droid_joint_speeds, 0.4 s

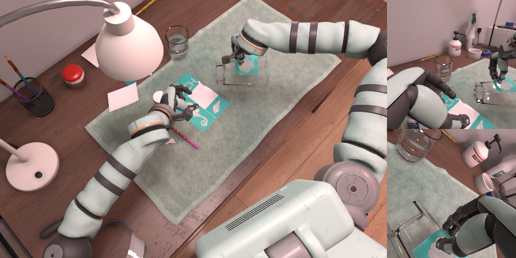R joints 112 97 -102 109 -132 80 -131, 552 -429 847, -16 -2 -99, 84 -53 -12, 14, tips 13 26 105, 18 52 105, 4 53 105. L joints 96 25 -60 92 74 -54 99, 529 -205 914, -28 -69 -67, -93 37 0, 18, tips 13 -18 104, 13 -61 105, 5 -36 62. Torso joints 113. Camera 236 84 1658, 28 -29 -92, -71 -71 0

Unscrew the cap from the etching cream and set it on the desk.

[-0.04, -0.05, 0.00, -0.05, 0.00, -0.05, 0.03, 0.83, 0.000, 0.000, 0.000, 0.000, 0.000, 0.000, 0.000, 0.000, 0.000, 0.00, 0.00, 0.00, 0.00, 0.00, 0.00, 0.00, 0.77, 0.000, 0.000, 0.000, 0.000, 0.000, 0.000, 0.000, 0.000, 0.000, 0.000]
